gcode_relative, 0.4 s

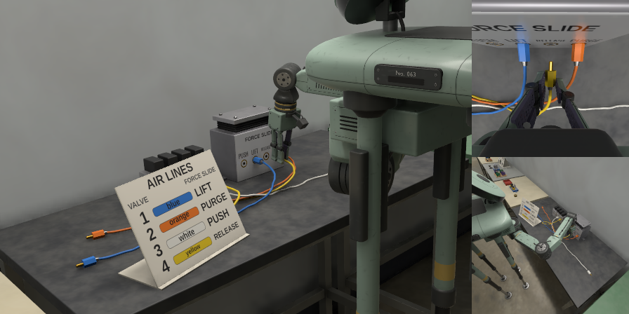R 696 -212 72, 17 -1 -99, 0 -100 1, 18. Base. Camera -536 954 593, 75 -60 -29, -64 -77 -7

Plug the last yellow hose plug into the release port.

G91 G1 X2.8 Y-0.7 Z-0.5 A0.1 B0.3 C0.3 S0.0
